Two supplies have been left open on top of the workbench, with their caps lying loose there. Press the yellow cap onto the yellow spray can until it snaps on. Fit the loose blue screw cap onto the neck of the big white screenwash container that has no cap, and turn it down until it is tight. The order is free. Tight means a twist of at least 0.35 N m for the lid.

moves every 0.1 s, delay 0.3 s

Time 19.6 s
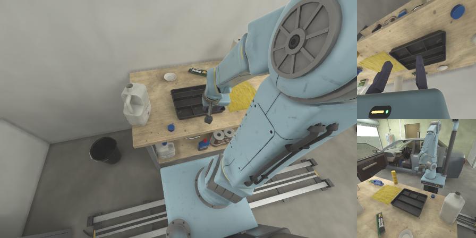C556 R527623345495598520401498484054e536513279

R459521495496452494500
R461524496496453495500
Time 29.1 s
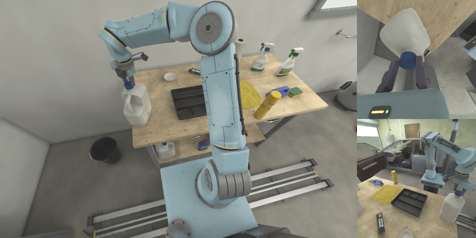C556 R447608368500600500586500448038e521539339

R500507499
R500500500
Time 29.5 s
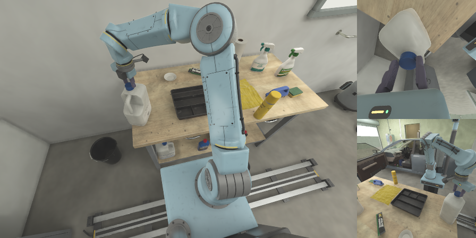C556 R446609368500600500586501448038e521539339

hold
hold
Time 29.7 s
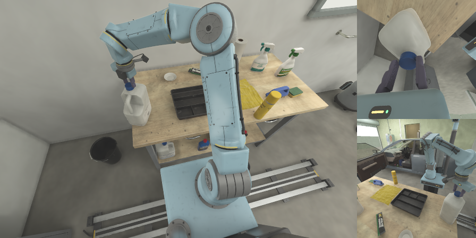C556 R447609368500600500586500448038e521539339

hold
R500502498500508500500
R499504497500519500500
R497505495500532499500
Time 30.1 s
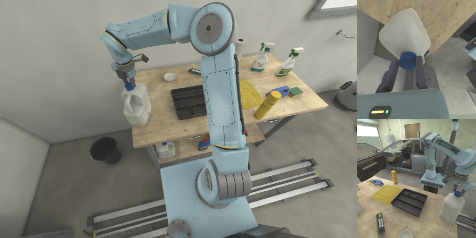C556 R447609368500600500586500448038e521539339

R495506494500543499500
R494506495500548500500
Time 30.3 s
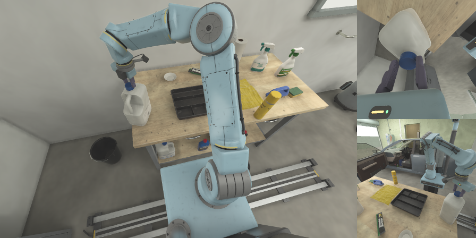C556 R446609367500600500583500444038e521539338

R493507496500549500500e490498494
R491507498500551499500
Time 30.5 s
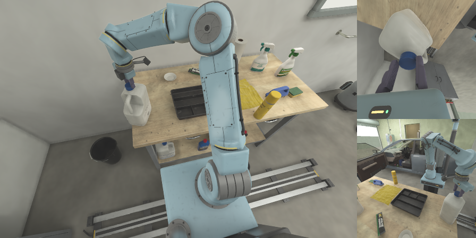C556 R446609366500600500562500421038e518537336

R491507500500552500500
R491507502500552500500
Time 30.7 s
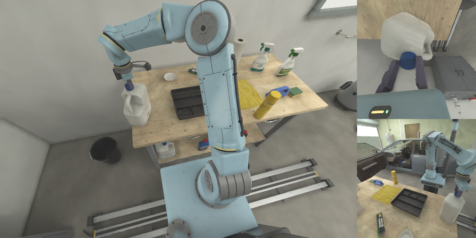C556 R445609365500600500538500408038e517536334

R491507504500552500500
R492507506500553500500
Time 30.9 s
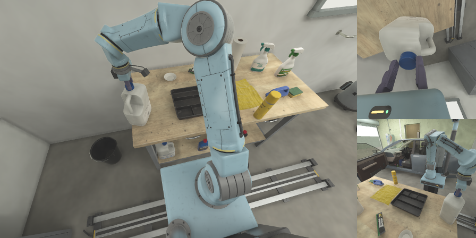C556 R443609364500600500490500400038e513535332

R492507508500555500500e487503498
R494507510500555500500e488504500
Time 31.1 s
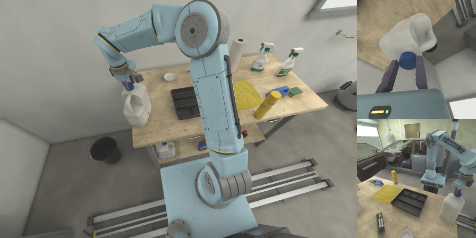C556 R441609364500600500462500408038e512535331

R496507511500556500500e488504498
R498507512500556500500e489503497
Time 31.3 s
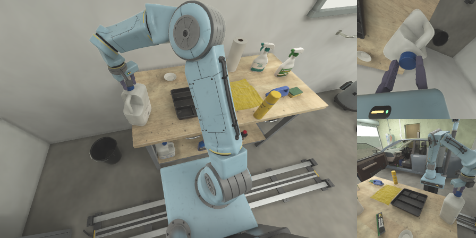C556 R439609365500600500422500437038e507535329

R500507512500555500500e490502497
R503507512500555500500e491501497
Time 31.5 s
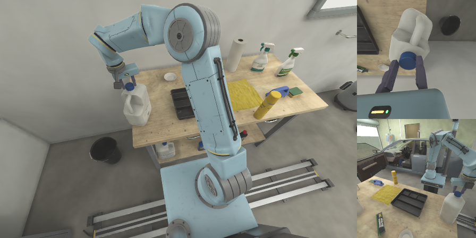C556 R438609366500600500407500464038e506535328

R505507511500556500500e493501497
R507507510500556499500
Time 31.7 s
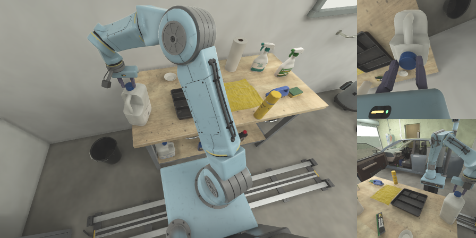C556 R437609368500600500401500516038e503535327

R509508509500556500500
R510509507500556500500
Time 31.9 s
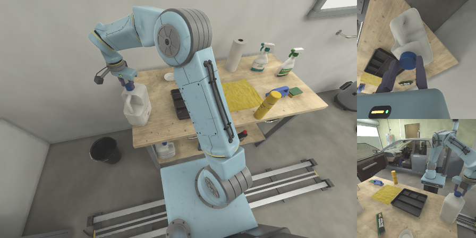C556 R437609370500600500416500554038e501535325

R511510505500555499500
R511511503500551499500
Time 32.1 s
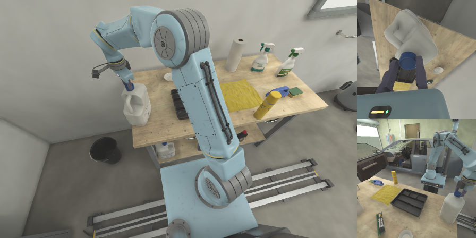C556 R437609372500600500438500578038e500535325

R510512501500545500500
R509512500500536499500
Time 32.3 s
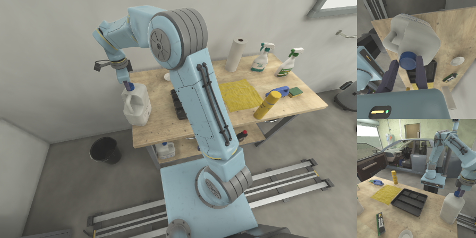C556 R439610373500600500486500599038e498535322

R507512499500527499500
R506512499500519499500e500500499
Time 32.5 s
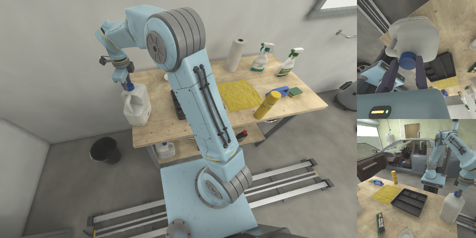C556 R441610374500600500515500599038e498534321

R504512499500514499500
R503512499500510499500
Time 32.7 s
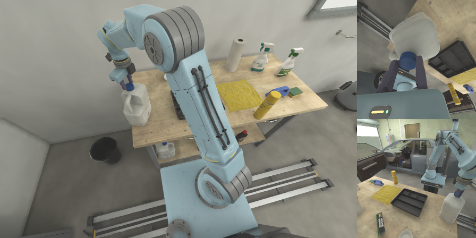C556 R442610374500600500542500591038e497534319

hold
R501512499500504499500
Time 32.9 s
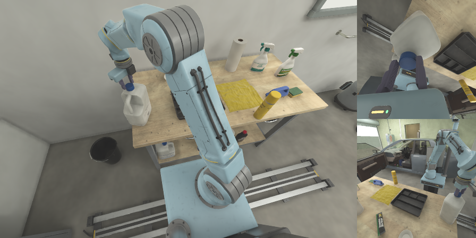C556 R443610374499600500555500583038e497533319

hold
hold
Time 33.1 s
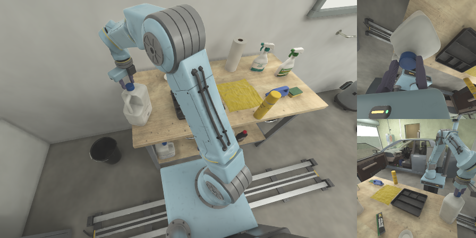C556 R443610374500600500559500581038e497533318

hold
R500507499
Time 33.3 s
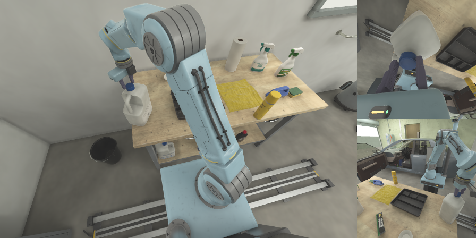C556 R443610374500600500559500581038e497533318

R500503499500503499516
R500502499
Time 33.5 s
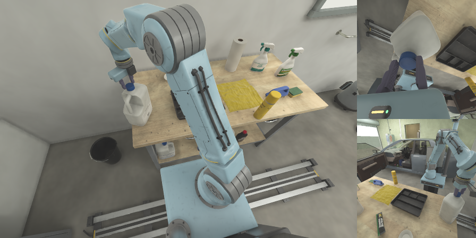C556 R443610374500600500560500580038e497533318

R500502499500502500500
hold
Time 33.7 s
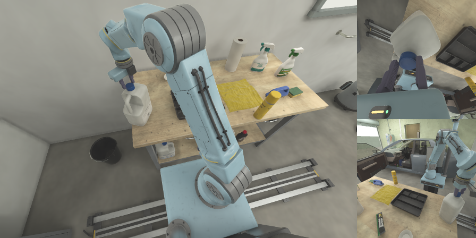C556 R444609374500600500560500580038e497533318

hold
R501500500
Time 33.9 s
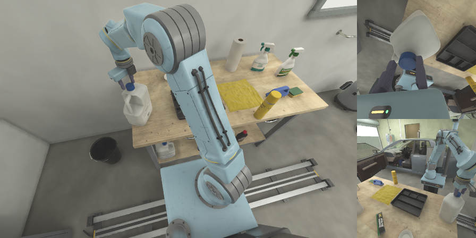C556 R444610374500600500561500579055e497533318

R502498502500500500517
R502491503
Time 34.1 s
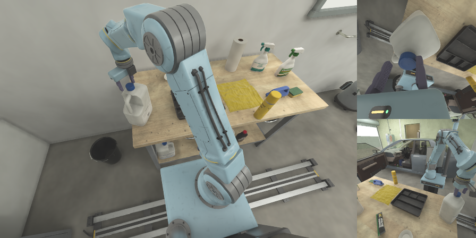C556 R444610374500600500561500579055e497533318

R502482501
R504473496504500504500
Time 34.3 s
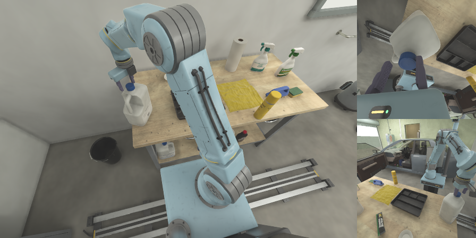C556 R444610374500600500561500579055e497533318

R508468490509500508500
R518474480511500510500
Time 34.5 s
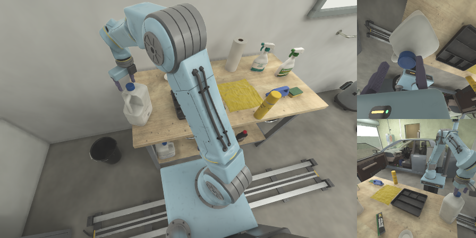C556 R445607374500600500561500579072e498532317

R524484473511500511500
R523492474510500510500
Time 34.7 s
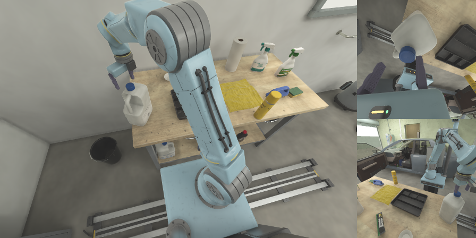C556 R446600373496600505561499579072e503527311

R519496479508500508500
R513499486505500505500
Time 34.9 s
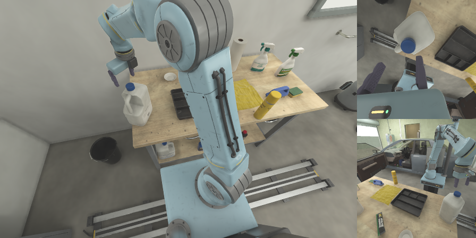C556 R450595368488598513561497579072e512520302

R508500491503500503500
R503501495
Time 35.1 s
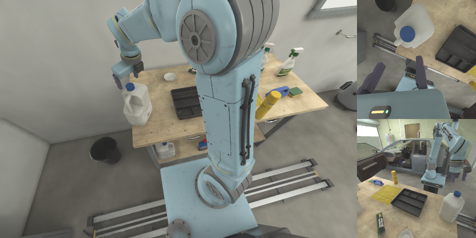C556 R455594363480596520562496579072e519517295

R501500498
R500500500500500500500
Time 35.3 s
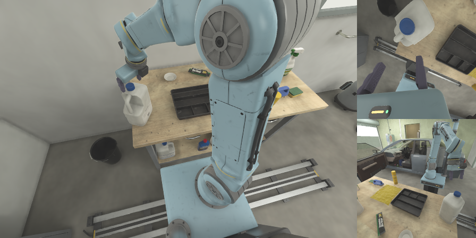C556 R458594360477594524562495578072e521516292

hold
hold
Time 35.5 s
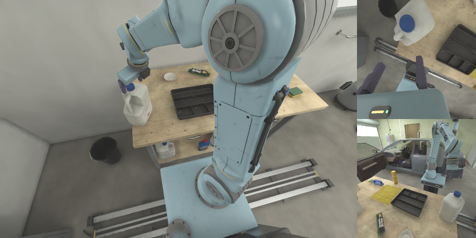C556 R458594359476594524562495578072e522515291

hold
hold
hold
R499500500
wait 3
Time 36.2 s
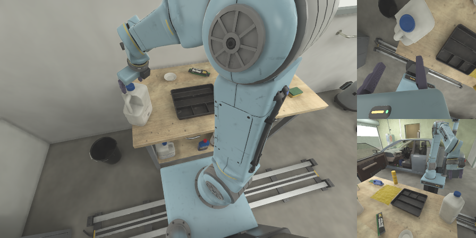C556 R458594359476594524562495578072e522515291

hold
hold
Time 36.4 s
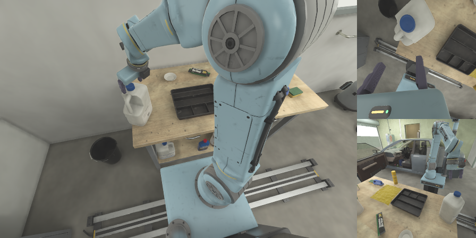C556 R458594359476594524562495578072e522515291

hold
hold
